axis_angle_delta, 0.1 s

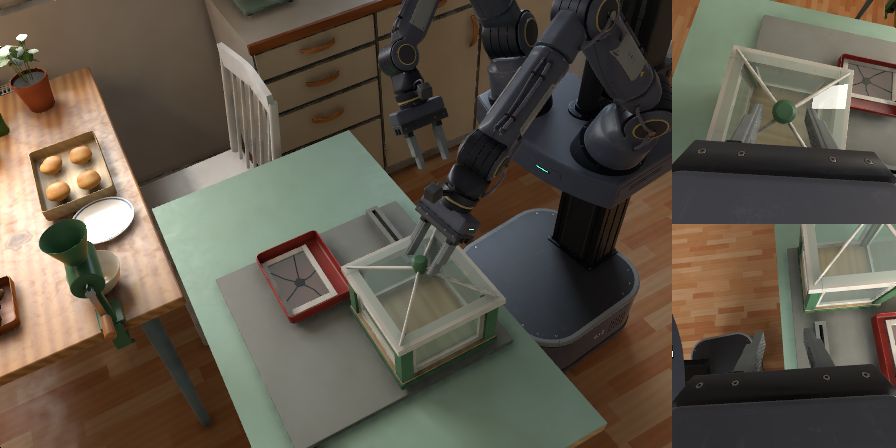R 477 7 236, 7 60 -80, 99 -12 0, 49. L 663 206 225, 60 1 -80, 1 -100 0, 55. Camera 1130 807 1131, -31 -62 -72, -83 54 -11

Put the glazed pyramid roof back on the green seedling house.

right position: 0.0 0.0 0.0
left position: -2.5 0.4 3.1; rotation: -0.75 -0.59 -0.28 0.1
